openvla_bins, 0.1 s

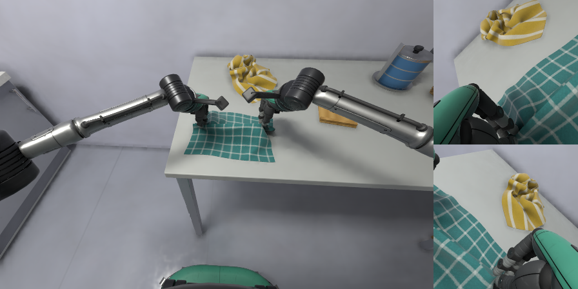R 148 -73 592, -1 60 80, -5 -80 60, 0, tips 15 41 125, 24 51 126, 6 49 126, -10 43 56, -22 42 51. L -48 -75 638, 2 60 80, -24 78 -58, 0, tips 14 -33 125, 23 -46 124, 5 -47 126, -10 -43 56, -22 -42 51. Base. Head 3 46. Camera 490, -1 -62 -79

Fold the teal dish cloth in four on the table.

128 126 126 128 127 127 0 128 128 128 128 128 128 128 128 128 128 128 128 128 128 128 127 123 120 128 127 127 0 128 128 128 128 128 128 128 128 128 128 128 128 128 128 128 128 128 128 128 128
